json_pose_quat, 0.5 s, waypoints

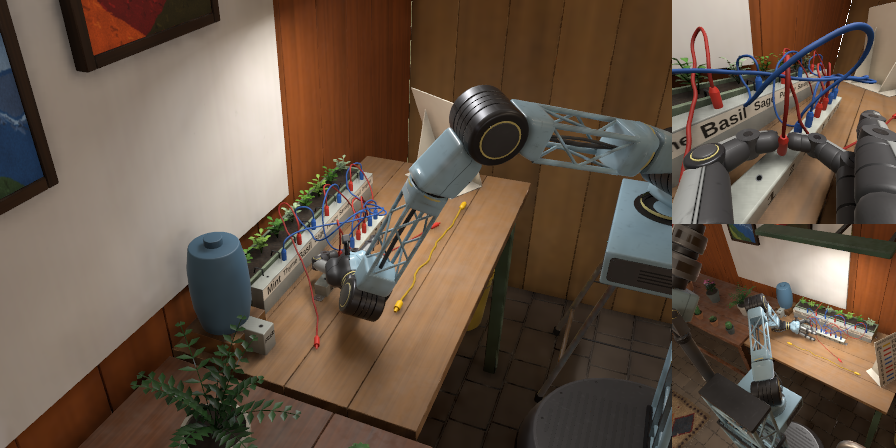R 790 198 856, 59 -79 -19, -80 -60 -1, 6, tips 0 -17 157, 30 106 172, 0 12 159, -30 109 169. Base. Camera 168 1403 1750, 40 -76 -51, -90 -44 -3
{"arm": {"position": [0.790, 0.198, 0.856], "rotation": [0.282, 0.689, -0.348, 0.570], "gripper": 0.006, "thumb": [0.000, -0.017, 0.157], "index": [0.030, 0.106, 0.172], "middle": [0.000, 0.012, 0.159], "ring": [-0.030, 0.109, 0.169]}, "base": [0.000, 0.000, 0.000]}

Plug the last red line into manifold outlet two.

{"arm": {"position": [0.790, 0.198, 0.849], "rotation": [0.283, 0.689, -0.347, 0.570], "gripper": 0.000, "thumb": [0.000, -0.005, 0.150], "index": [0.030, 0.108, 0.170], "middle": [0.000, -0.008, 0.147], "ring": [-0.030, 0.107, 0.171]}}
